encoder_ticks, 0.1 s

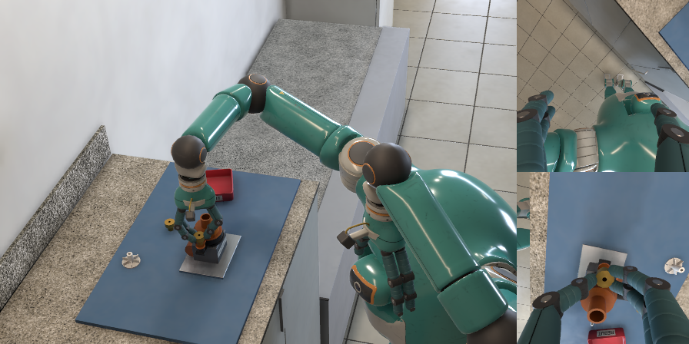R joints 90 90 -62 112 105 -95 69, 414 -331 1048, 1 0 -100, 91 -41 1, 14, tips 0 -16 144, 12 15 146, -12 16 146. L joints 138 75 -60 110 -36 116 -5, 247 177 1300, 0 0 -100, 0 -100 0, 126, tips 0 75 145, 12 -74 147, -12 -74 147. Torso joints 465. Base. Camera 763 991 2288, -28 -73 -62, -91 40 -6
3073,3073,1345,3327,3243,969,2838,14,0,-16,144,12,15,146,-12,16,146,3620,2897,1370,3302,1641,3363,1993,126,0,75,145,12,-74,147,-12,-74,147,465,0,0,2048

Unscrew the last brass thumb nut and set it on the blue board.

3053,3071,1372,3324,3242,961,2541,0,0,-3,139,12,4,143,-12,5,143,3619,2897,1370,3303,1640,3363,1993,126,0,75,145,12,-74,147,-12,-74,147,465,0,0,2048
